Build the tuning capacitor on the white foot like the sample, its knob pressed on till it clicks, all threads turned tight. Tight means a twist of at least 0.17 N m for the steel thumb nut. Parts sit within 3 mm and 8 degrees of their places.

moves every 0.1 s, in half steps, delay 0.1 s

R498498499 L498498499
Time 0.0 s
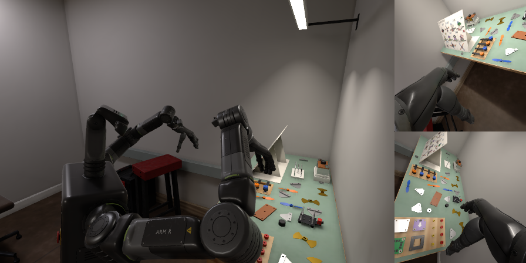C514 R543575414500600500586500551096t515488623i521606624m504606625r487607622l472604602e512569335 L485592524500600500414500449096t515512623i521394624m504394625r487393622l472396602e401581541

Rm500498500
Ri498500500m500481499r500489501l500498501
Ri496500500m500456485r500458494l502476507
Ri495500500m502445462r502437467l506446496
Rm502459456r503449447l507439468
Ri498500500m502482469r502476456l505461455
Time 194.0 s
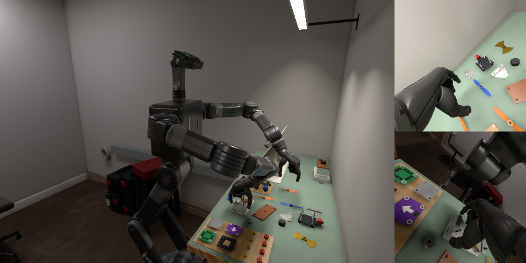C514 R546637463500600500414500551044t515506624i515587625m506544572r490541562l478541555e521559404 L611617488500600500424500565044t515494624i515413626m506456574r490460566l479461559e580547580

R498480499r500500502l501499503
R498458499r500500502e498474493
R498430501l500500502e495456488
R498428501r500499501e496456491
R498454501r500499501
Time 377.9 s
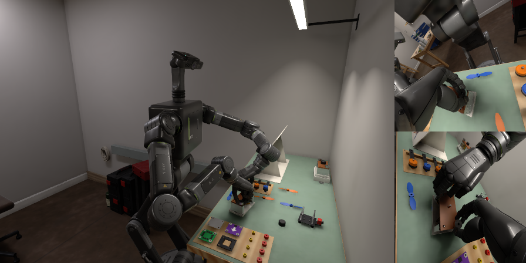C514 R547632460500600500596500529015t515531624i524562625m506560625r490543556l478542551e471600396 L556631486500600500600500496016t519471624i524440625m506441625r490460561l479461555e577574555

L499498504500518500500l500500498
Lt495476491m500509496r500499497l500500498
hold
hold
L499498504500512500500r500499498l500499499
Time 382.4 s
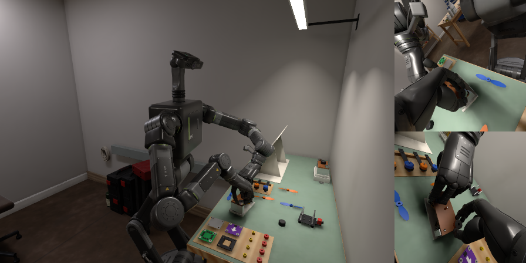C514 R547632460500600500600500505020t515528624i524563625m507563625r490540566l479539560e472605402 L556631486500600500584500555019t515472625i524438626m506438626r490460566l479461559e576574572

Ri500495500m500495500 Li499500500m500506500
R498500501500504500500t501508499i500498499m499498499 Lt500491498i499503499m500502499
R498500501500514500500t502520495i499494498m499494497r500501498l500500498e506506508 Lt502478494i498508497m500506496r500500498l500500498
R498500501500528500500t503530489i498489495m499489494r500500497 Lt503470489i498513495m500511493r500500497
R499498502500538500500t504530488i497487495m499487493l501500497 Lt502476492i498511496m500509495l501500497
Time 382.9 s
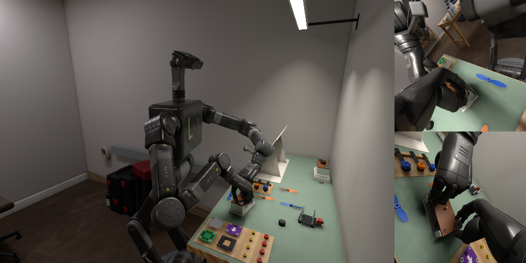C514 R547632460500600500600500493015t512530624i524560625m506561625r490540564l479539558e473607403 L557632486500600500584500555016t515471624i524440625m507441625r490460564l479461558e576575572

R499498502500542500500t506530488i497485494m499485493r500500497 Lt502476492i498512496m499510496r500500497
R500498500500542500500i497486495r500500497l501501497 Lt503474490i497513495m499511494r500500497l501499497
R500498500500538500500 Lt503473490
R501498498500530500500t511530488r500500497l500500498 Lt503473490i497514495m499512494r500500497l500500498
R501498498498522499500t512530488l500500498 Lt503472489m499512494l500500498
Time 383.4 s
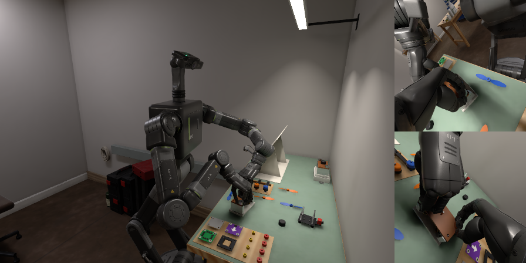C514 R547632460500600500594500465015t509530624i523558624m506562625r490540560l479540554e476613412 L556632486500600500584500555015t514470624i523440625m505441625r491460560l479460554e576575572

R499498498498514499500 Lr499500497l500500498
Rt512531488i498489496m500484492r500501498l500501498 Lt504471489i498515494l500499498
R499498498500502500500 Lt505471488m500514493r500499498
Ll500499499
Rm499483492r499501499l500501499 Lr500499499l500499499
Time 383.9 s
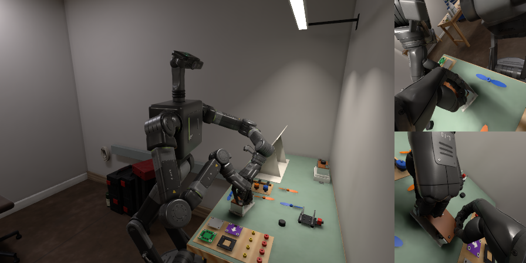C514 R547632460500600500592500461014t514530624i523558624m507562625r490541557l479541552e477614414 L556632486500600500584500555014t514469624i525440625m505441625r490459557l478459551e576575572

hold
hold
R498498499500514500500r500501499 Lr500498499
R498498499500528500500
R498498499500534500500
R498498499500534500500e519512528
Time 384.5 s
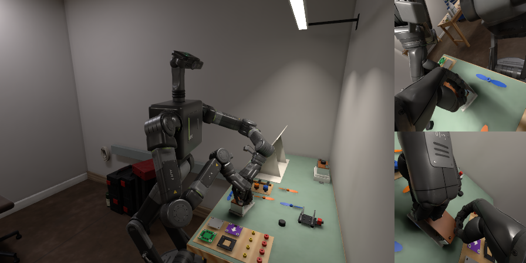C514 R547632460500600500586500450014t513530624i523557624m509562625r490542556l478542551e479616418 L556632486500600500584500555014t514469624i525440625m505440625r490457556l478459551e576575572

R499498498500528500500m497482491r500501499
R499498498500522500500
hold
R497498497t512530487i499492496m496480490
hold
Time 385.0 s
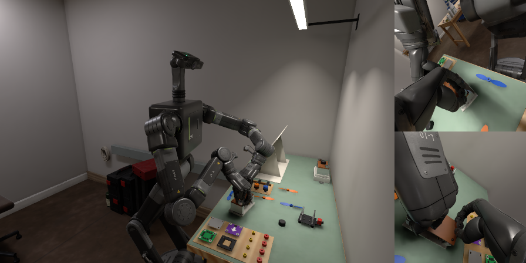C514 R547632460500600500578500438014t512531624i524557624m504562625r490543556l478542551e481618421 L556632486500600500584500555014t514469624i525440625m505440625r490457556l478459551e576575572

hold
Rt511530488i497491497m503485493 Li496516494
Rt506515496i498495499m503492497 Lt502485495i498508497m501507497
Rt499500500i500499500m500500501 Lt501500500i501500500m500501500
Rt499499500i500499499m498501500 Lt500501500i501499500m500499500
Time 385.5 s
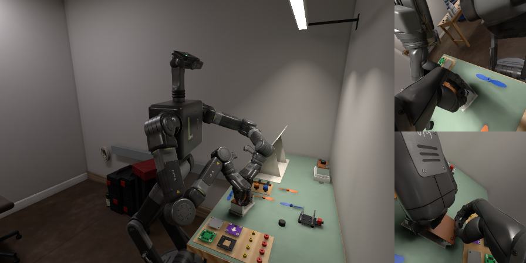C514 R547632460500600500578500438015t513530624i525559625m504561625r490543556l478542551e481618421 L556632486500600500584500555016t514470624i525439625m505440625r490457556l478459551e576575572

Rt499499499i500501499m498502499 Lt500501500i500499500m499499500
Rt500499499i500502499m499502499 Lt500501500i499498500m500498500
Rt500498500i500502500m499503500 Lt500502500i500498500m500498500
Rt502495501i500508501m501506501r500498504l500499501 Lt500507500i500490500m501490500r500501504l500500502
Rt502496501i499508501m502506501l501498505 Lt501508500i499489499m501487499l500501503
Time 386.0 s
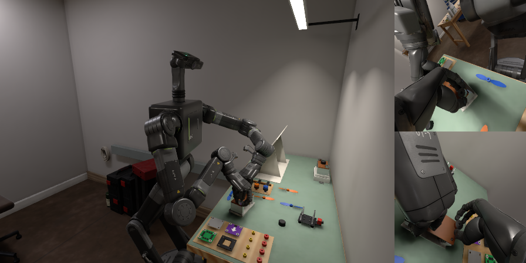C514 R547632460500600500578500437025t513525624i525565625m502566625r490542557l478541552e481618421 L556632486500600500584500555029t514476624i525432626m505432625r490458558l478459552e576575572

Rm503504501r500498507l500499504 Lt501506500i499492500m501490500r500502507l501502506
Rt502499500m503502500r500499505l500499503 Lm501497500
Rr500499504l500500502 Lr499500503l500500503
Rt502500500r500500502 Lr500500502l500500502
R502486507501498498500t501500500r500500502l500500502e481530557 Lr500500502l500500502
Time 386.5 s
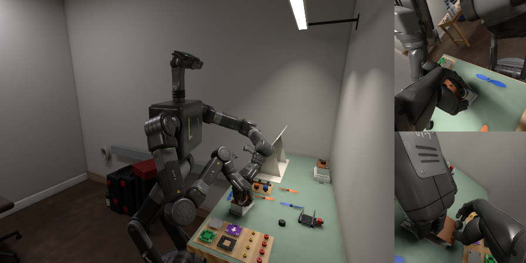C514 R547632460500600500578500437030t515524624i524569625m505569625r490540564l478540556e481618421 L556632486500600500584500555039t515480624i524427626m506426625r490459563l478460557e577575572

R501468504499500498500i500501500m501500500r500500502e459560628
R507458496500498500500l500500502e469554637 L498488501r500500502
R526462483498490501500e504520572 L497468503r500501501
R558468467498470501500l501500501 L504454493500498500500
R588476447498446499500t499500500l501499501 L517456476500496500500l500501501
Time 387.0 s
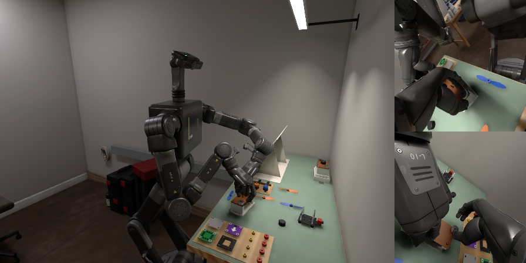C514 R554624457500600499585500448030t515524624i524569625m506569625r490540566l479540559e479625439 L557626485500600500583500555039t515480624i524427626m506427625r490460566l479460559e577573572

R588478426500424500500 L536464448500486500500
R552478415500410500500 L555472418500466500500
R494476413501408498500 L568488397500444500500e506488435
R436474413502416499500 L577506387500426500500
R405472418502432499500 L579526387501420498500
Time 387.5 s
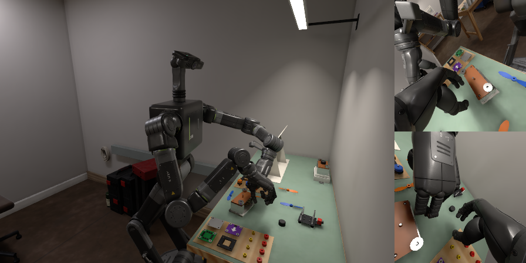C514 R560620439499600499600501508030t515524624i524570625m506569625r490540566l479539560e475615415 L570622467499600500562500578039t515480624i524427626m506427625r490460566l478461560e579570560

R404472428501452498500 L576542397501428498500
R427476441501468498500 L570550408499442498500
R457480454500482500500 L561550426499458498500
R480486467 L547546445498472499500
R492490485 L531538465498482499500e486512456
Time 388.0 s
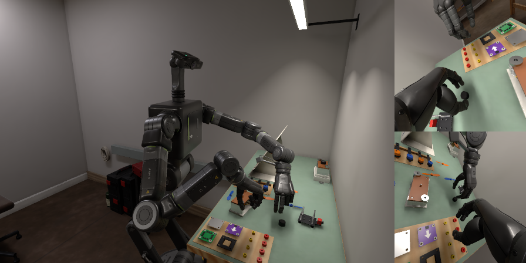C514 R545615425501600499594499533030t515524624i524570625m506569625r490540566l479539560e459607402 L585633446499600501523499597039t515480624i524427626m506427625r490460566l478461560e575574543

L518528480499490498500
hold
R499498504500500500500 L500502500
R499498502
hold
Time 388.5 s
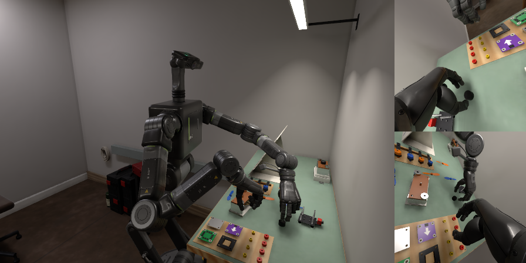C514 R544614424500600500594500533030t515524624i524570625m506569625r490540566l479539560e458607402 L588637443500600500518499598039t515480624i524427626m506427625r490460566l478461560e574575540

hold
hold
L498514501
L498530501
L496542501498500501500
L499538502
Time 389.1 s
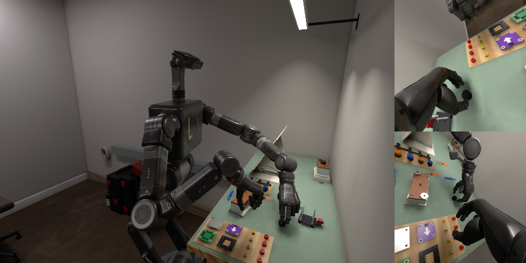C514 R544614424500600500594500533030t515524624i524570625m506569625r490540566l479539560e458607402 L587642443500600500518500598039t515480624i524427626m506427625r490460566l478461560e572577539

L499530502
L499516502
hold
hold
L499498502
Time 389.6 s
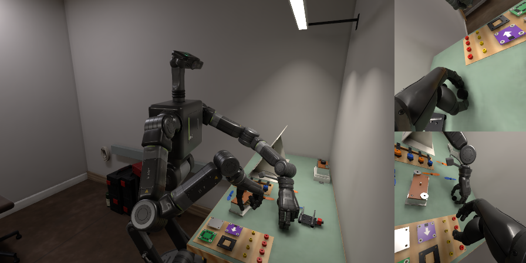C514 R544614424500600500594500533030t515524624i524570625m506569625r490540566l479539560e458607402 L587646443500600499518501598039t515480624i524427626m506427625r490460566l478461560e571580538

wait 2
Lt500496500i500506500m500505500
hold
Lt500496500i500506500m500505500
Lt500496500i500506500m500505500
Li500506500m500505500
Lt500497500i500506500m500505500
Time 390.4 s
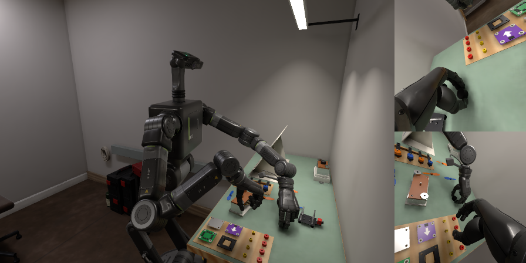C514 R544614424500600500594500533030t515524624i524570625m506569625r490540566l479539560e458607402 L587646443500600499518501598024t515474624i524436626m506434625r490460566l478461560e571580538

Lt500496500i500506500m500505500
Lt500501500i500506500m500501500
Lt500497499i499503499m500501499
Lt501491498i499504498m500504498r500499498l501499498
Lt501485497i499504498m500506498r500500497
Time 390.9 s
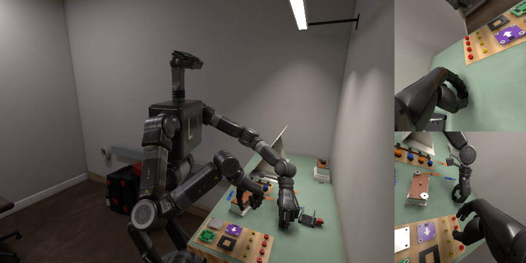C514 R544614424500600500594500533030t515524624i524570625m506569625r490540566l479539560e458607402 L587646443500600499518501598022t515475624i524440626m506437625r490460566l478461560e571580538

Lt501489498m500504499r500500497l501499497
L499496502m500505499r500500497
L499492502i499505498m500505498r500500497l500500498
L497482503r500500497l500500498
L494466505500502500500
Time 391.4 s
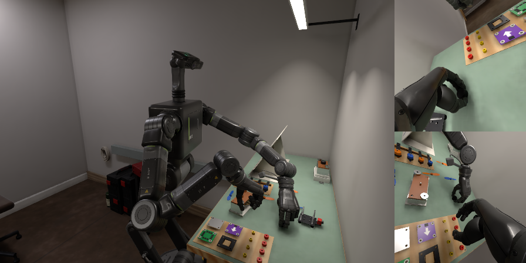C514 R544614424500600500594500533030t515524624i524570625m506569625r490540566l479539560e458607402 L587645443500600499518501598020t515473624i524440625m507437625r490460561l479460556e571580538

L480452517500514500500r500500497l500499498
L457440533500532500500e521472535
L430428555500546500500m499505498r500499497l500499498
L412414566500552500500t501489498i499506499m499506498l500499498
L402418580500536500500t501487497l500499498
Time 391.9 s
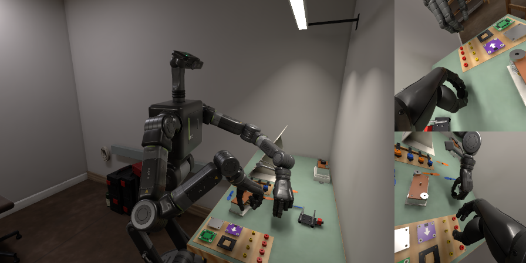C514 R544614424500600500594500533030t515524624i524570625m506569625r490540566l479539560e458607402 L576631451500600500542500591020t515473624i524440625m506437625r490459557l478459553e576573548

L397438589500502500500t501486496i498507498m500507497r499499499e520466595
L398466591502472501500
L407490583501460502500r499498499l500500499
L430508563499464502500
L453520540499476502500
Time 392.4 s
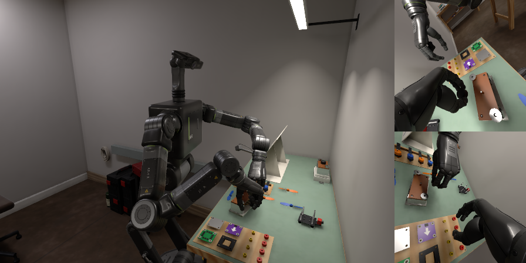C514 R544614424500600500594500533030t515524624i524570625m506569625r490540566l479539560e458607402 L556623469501600500532500595019t515473624i524440626m506437625r490458556l478458551e579569568

L475518522499486502500
L489512509
hold
hold
hold
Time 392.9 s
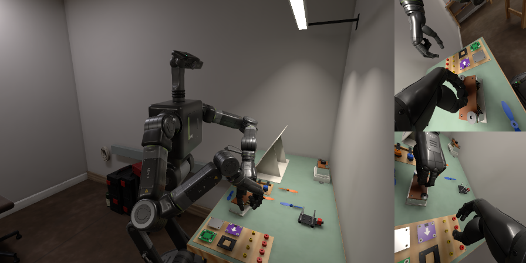C514 R544614424500600500594500533030t515524624i524570625m506569625r490540566l479539560e458607402 L552626473500600500524500597019t515473624i524440626m506437625r490457556l478458551e578571571

L498498501
L496498499
L496500499
L498502501
L499506504
L499508504
